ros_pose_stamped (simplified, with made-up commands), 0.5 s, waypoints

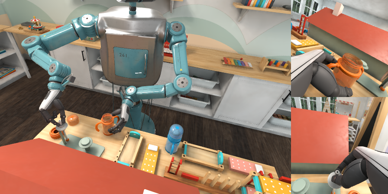R 567 -243 922, 32 42 -85, 80 -60 0, 0, tips 15 35 124, 16 57 125, 6 43 73. L 484 -65 830, 50 -76 -41, -84 -55 0, 53, tips 15 -11 124, 21 -78 125, 4 -79 125. Base. Camera 991 106 1440, -78 0 -63, -5 100 7
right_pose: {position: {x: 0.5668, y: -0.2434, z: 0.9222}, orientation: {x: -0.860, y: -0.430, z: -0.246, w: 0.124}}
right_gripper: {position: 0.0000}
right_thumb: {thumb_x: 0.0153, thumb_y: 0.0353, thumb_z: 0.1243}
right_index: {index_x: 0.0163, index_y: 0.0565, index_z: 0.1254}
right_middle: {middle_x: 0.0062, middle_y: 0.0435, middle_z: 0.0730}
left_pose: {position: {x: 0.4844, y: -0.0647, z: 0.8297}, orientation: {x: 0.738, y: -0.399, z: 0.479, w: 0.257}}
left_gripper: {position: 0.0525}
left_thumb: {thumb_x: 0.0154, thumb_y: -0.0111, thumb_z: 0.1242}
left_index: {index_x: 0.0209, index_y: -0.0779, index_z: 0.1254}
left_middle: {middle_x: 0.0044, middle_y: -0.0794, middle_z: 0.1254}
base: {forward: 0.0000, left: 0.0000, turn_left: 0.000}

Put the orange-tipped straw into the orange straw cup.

right_pose: {position: {x: 0.5662, y: -0.2423, z: 1.0124}, orientation: {x: -0.859, y: -0.431, z: -0.247, w: 0.124}}
right_thumb: {thumb_x: 0.0163, thumb_y: 0.0433, thumb_z: 0.1223}
right_index: {index_x: 0.0173, index_y: 0.0485, index_z: 0.1234}
right_middle: {middle_x: 0.0062, middle_y: 0.0436, middle_z: 0.0671}
left_pose: {position: {x: 0.4844, y: -0.0645, z: 0.8295}, orientation: {x: 0.738, y: -0.399, z: 0.479, w: 0.257}}
left_gripper: {position: 0.0378}
left_thumb: {thumb_x: 0.0170, thumb_y: -0.0421, thumb_z: 0.1182}
left_index: {index_x: 0.0204, index_y: -0.0591, index_z: 0.1221}
left_middle: {middle_x: 0.0041, middle_y: -0.0674, middle_z: 0.1221}
base: {forward: 0.0000, left: -0.0001, turn_left: 0.000}
